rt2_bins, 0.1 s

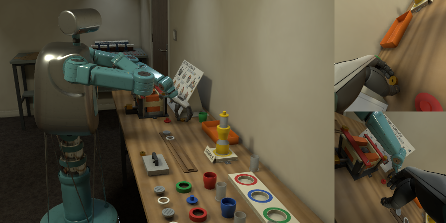R 375 -30 182, 1 1 -100, 96 29 1, 35, tips 15 22 124, 21 72 125, 4 72 125. L 623 -6 15, 1 0 -100, -87 50 0, 33, tips 16 -23 125, 21 -71 126, 4 -71 126. Base. Camera 135 -1804 699, 20 92 -32, 98 -22 -1

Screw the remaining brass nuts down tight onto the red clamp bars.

0 128 128 128 128 128 128 162 128 128 128 128 128 128 128 128 128 128 128 128 128 128 128 194 128 127 128 128 129 128 128 129 128 128 128 128
